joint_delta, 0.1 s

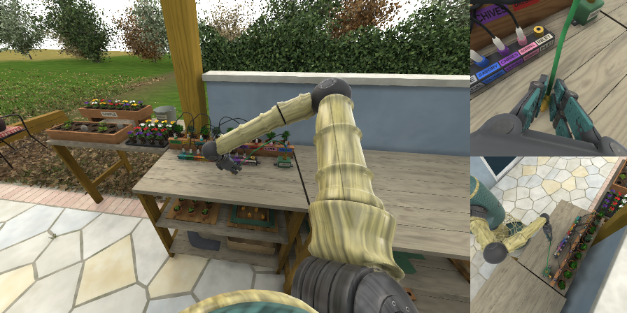R joints 127 50 35 116 76 89 157, 669 -454 57, 5 -62 -78, -99 10 -14, 15. Torso joints 570. Base. Head -36 35. Camera 122 -53 616, 66 -48 -57, -59 -81 0

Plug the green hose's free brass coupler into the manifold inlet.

R522488476526443522491485 B500500500
